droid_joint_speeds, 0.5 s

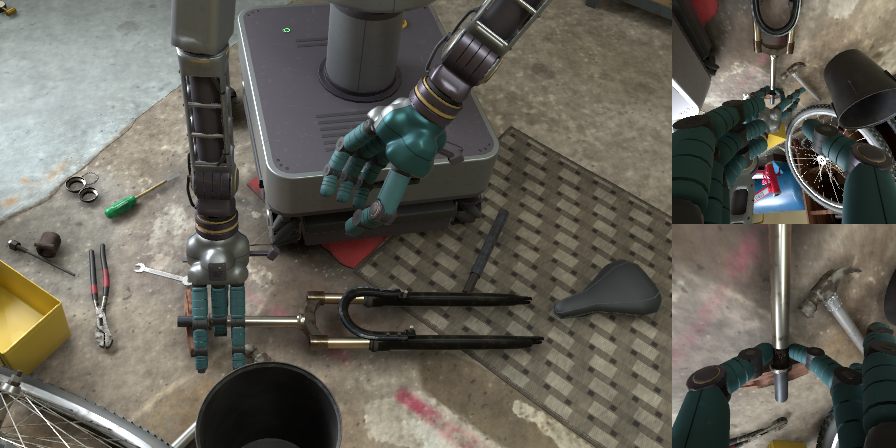R joints 39 117 -17 49 -18 -14 -6, 504 -400 56, 29 -5 -96, 95 -10 29, 18, tips 0 -30 231, 37 135 228, 0 17 234, -37 125 232. L joints 1 89 2 98 143 14 31, 527 -148 411, 7 -50 -86, 99 -3 10, 56, tips 0 44 232, 37 -40 235, 0 -41 234, -37 -41 234. Torso joints 17. Camera 1372 -420 1402, -62 18 -76, 20 98 7

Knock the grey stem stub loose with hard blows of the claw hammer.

[0.01, 0.01, 0.00, -0.02, -0.01, 0.00, 0.00, 0.98, 0.000, 0.000, 0.000, 0.000, 0.000, 0.000, 0.000, 0.000, 0.000, 0.000, 0.000, 0.000, 0.00, 0.00, 0.00, 0.00, 0.00, 0.00, 0.00, 0.72, 0.000, 0.000, 0.000, 0.000, 0.000, 0.000, 0.000, 0.000, 0.000, 0.000, 0.000, 0.000, 0.000]
